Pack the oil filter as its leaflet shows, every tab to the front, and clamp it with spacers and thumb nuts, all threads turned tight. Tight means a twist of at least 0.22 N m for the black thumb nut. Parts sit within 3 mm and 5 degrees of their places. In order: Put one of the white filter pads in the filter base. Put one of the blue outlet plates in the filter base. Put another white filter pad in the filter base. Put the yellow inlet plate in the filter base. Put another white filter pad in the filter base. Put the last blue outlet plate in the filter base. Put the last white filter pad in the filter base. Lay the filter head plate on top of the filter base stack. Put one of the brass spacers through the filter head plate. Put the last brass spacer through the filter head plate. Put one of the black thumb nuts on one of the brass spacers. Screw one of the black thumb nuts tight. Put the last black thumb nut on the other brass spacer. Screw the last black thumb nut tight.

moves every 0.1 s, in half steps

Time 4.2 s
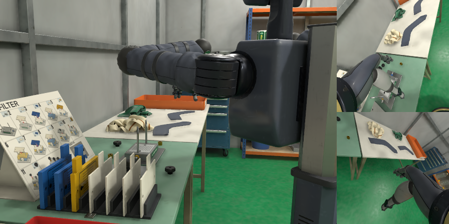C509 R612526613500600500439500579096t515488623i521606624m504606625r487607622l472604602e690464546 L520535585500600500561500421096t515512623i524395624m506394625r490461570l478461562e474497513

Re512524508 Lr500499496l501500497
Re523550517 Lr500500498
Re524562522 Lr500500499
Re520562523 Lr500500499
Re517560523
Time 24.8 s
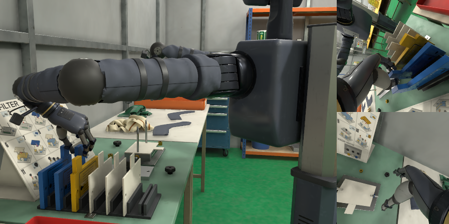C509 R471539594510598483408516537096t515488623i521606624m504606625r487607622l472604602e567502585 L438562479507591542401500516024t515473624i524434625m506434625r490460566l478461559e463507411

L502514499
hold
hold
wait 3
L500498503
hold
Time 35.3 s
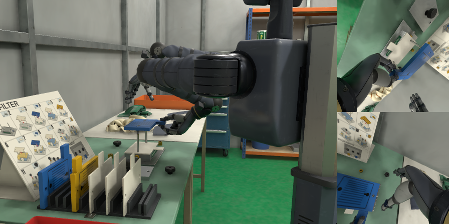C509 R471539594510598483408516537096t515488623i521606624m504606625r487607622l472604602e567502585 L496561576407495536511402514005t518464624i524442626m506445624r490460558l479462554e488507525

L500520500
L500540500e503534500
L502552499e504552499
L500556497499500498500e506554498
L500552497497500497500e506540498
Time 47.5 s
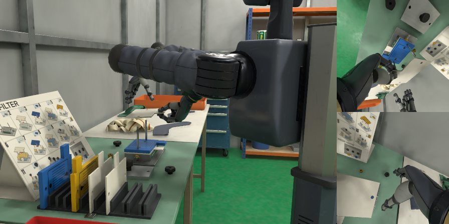C509 R471539594510598483408516537096t515488623i521606624m504606625r487607622l472604602e567501585 L495549562416507553492400501000t515457624i523445625m507445625r490460562l479462555e468496506

L499556511500500516500
L498538504499502508500
L499520498
L500506497500500500500
hold
hold
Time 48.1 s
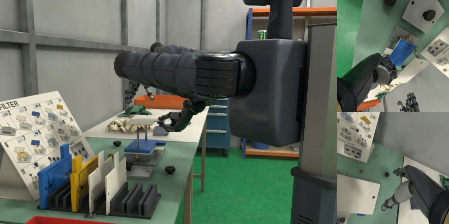C509 R471539594510598483408516537096t515488623i521606624m504606625r487607622l472604602e567501585 L495555563416502554497400500000t515457624i523445625m507445625r490460562l479462555e471501511

hold
L494506500494500500500
L490512501492498499500
L493516501
L498514501498500501500
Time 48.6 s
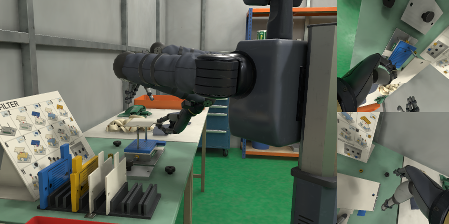C509 R471539594510598483408516537096t515488623i521606624m504606625r487607622l472604602e567501585 L494558564415505553497400504000t515457624i523445625m507445625r490460562l479462555e471502511

L503508500
hold
L500502500
L498502501
L497502500
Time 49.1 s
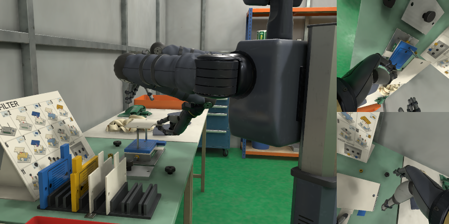C509 R471539594510598483408516537096t515488623i521606624m504606625r487607622l472604602e567501585 L494559564415504553498400504000t515457624i523445625m507445625r490460562l479462555e471503511

L497502497
L500508497
L500514500
hold
L500504500
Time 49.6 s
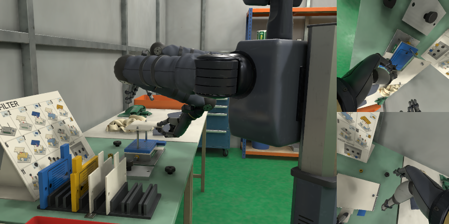C509 R471539594510598483408516537096t515488623i521606624m504606625r487607622l472604602e567501585 L494561564415504553498400504000t515457624i523445625m507445625r490460562l479462555e471504511

hold
L500500500
L500502500
L500518500
L500538500
L500548500500500497500
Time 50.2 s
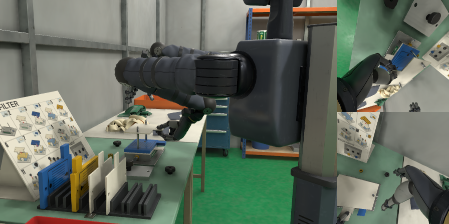C509 R471539594510598483408516537096t515488623i521606624m504606625r487607622l472604602e567501585 L494566564415504553498400504000t515457624i523445625m507445625r490460562l479462555e472507512

L500548500500500494500
L500534500498500489500
L500516500497500481500
L497506500497500479500
L497504500497500481500
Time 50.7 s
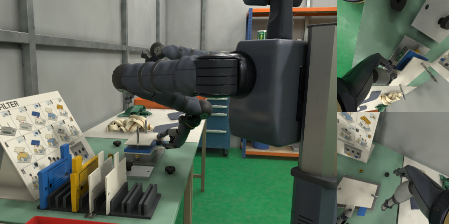C509 R471539594510598483408516537096t515488623i521606624m504606625r487607622l472604602e567501585 L494574564416516553485401505000t515457624i523444625m507445625r490460562l479462555e469511509

hold
L498500501500500497500
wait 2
Lt504470484i497516493m498515492
Lt501489496i499505498m499505498
Lt500501500i500499500m500499500
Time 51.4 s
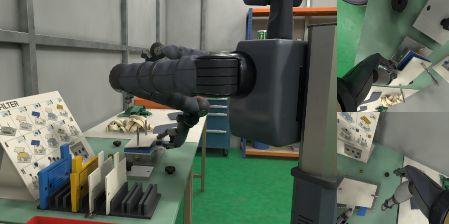C509 R471539594510598483408516537096t515488623i521606624m504606625r487607622l472604602e567501585 L494574564417520553480402506000t516457624i523444626m507444625r490460562l479462555e468511507

L497500500t500502500i500498500m500498500
Lt500503500i500497500m500497500
Lt500504500i500496500m500496500
Lt500508500i500495500m500494500r500500502l500500501
Li500498500m499496500l500500502
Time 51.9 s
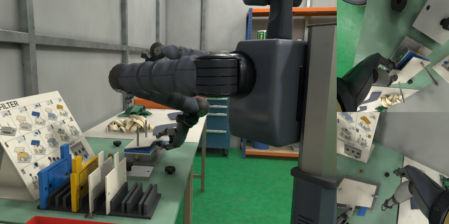C509 R471539594510598483408516537096t515488623i521606624m504606625r487607622l472604602e567501585 L493574564417520553480402506009t515463624i523439626m507439625r490460563l479462555e468511507

Ll500499504
Li500501500m499500500r500500502l500499503
Ll500499503
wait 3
Lm500502500
hold
Lm500501500
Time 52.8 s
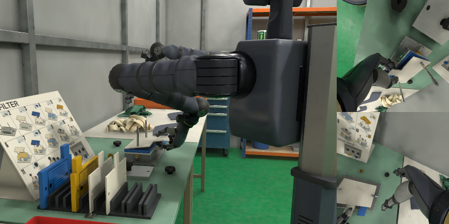C509 R471539594510598483408516537096t515488623i521606624m504606625r487607622l472604602e567501585 L493574564417520553480402506014t515468624i523438626m506439625r490460566l479461560e468511507

hold
hold
L524498498500502500500
L545494491499502498500
L537482479497498487500
L514470464493496474500
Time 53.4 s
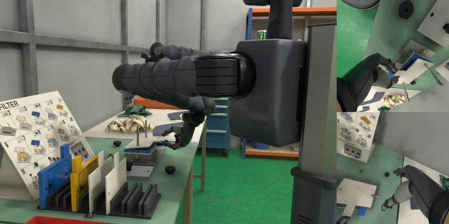C509 R471539594510598483408516537096t515488623i521606624m504606625r487607622l472604602e567501585 L500573561418524553476403507014t515468624i523438626m506439625r490460566l479461560e469511509

L480464440487494461500
L451462421484492451500e419466369
Re500498500 L437462409484492445500e422468332
L435462403486492446500
L435462400487494451500
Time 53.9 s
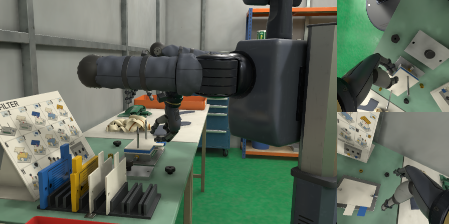C509 R470539594510598483408516537096t515488623i521606624m504606625r487607622l472604602e567501585 L489564540435564542436425516014t515468624i523439626m506439625r490460566l479461560e451504472

L434466399487494454500
L435468397488494458500
L435470397487494461500
L437472396487494464500
L437474393490494467500
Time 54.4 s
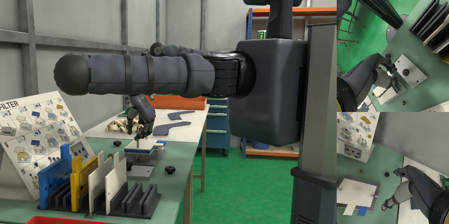C509 R471539594510598483408516537096t515488623i521606624m504606625r487607622l472604602e567501585 L473556511464588531412457519014t515468624i523439626m506439625r490460566l479461560e455504428

L437476393490494469500
L440476393489496472500
L442478392491496474500
L443480391492496475500
L443484388492496478500e538508452
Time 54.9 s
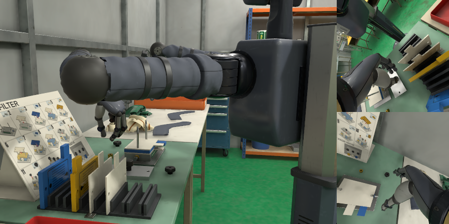C509 R471539594510598483408516537096t515488623i521606624m504606625r487607622l472604602e567501585 L458550481488596523403483518014t515468624i523439626m506439625r490460566l479461560e467505405

L445488389492496481500e531508463
L450494398493498482500e523506472
Re501500502 L457500410494498484500e517504480
L470510434494498490500
L480514459496500495500
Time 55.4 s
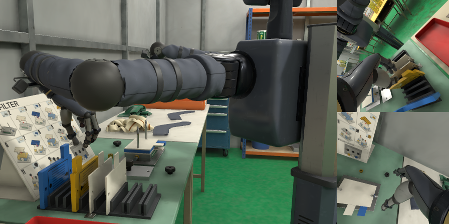C509 R471539594510598483408516537096t515488623i521606624m504606625r487607622l472604602e567501585 L446549456502598519401499516014t515468624i523439626m506439625r490460566l479461560e473507398

L490512479
L498504494
hold
hold
L500516500t500505500i500495500m500495500
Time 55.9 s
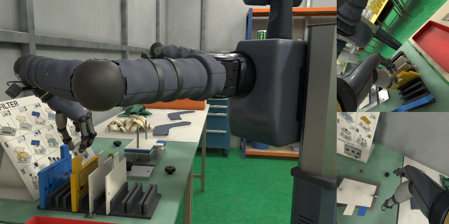C509 R471539594510598483408516537096t515488623i521606624m504606625r487607622l472604602e567502585 L445551453503598518401500516014t515468624i523438626m506439625r490460566l479461560e474507398

L500534500
L500544500498498501500
L500544500
L501536502
L501528502500500500500
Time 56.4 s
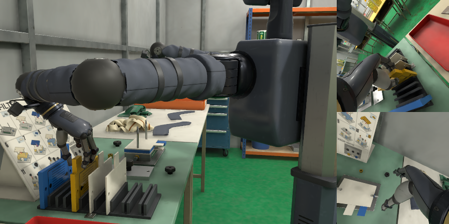C509 R471539594510598483408516537096t515488623i521606624m504606625r487607622l472604602e567502585 L445562453502599517401500515024t515473624i524434626m506434625r490460566l479461560e474507398

L502514499
hold
L500500500
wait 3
Lt500495500i500506500m500505500
hold
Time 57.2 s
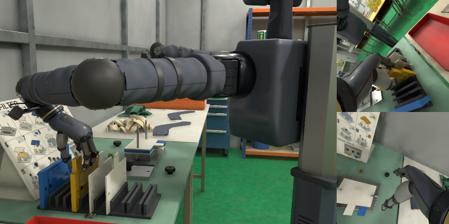C509 R471539594510598483408516537096t515488623i521606624m504606625r487607622l472604602e567502585 L445563453502599517401500515022t515472624i524435626m506435625r490460566l479461560e473507398

Li500506500m500505500
Lt500496500i500506500m500505500
Lt500497500i500506500m500505500
Lt500496500i500507499m500505500
Lt500501500i500501499m500506500
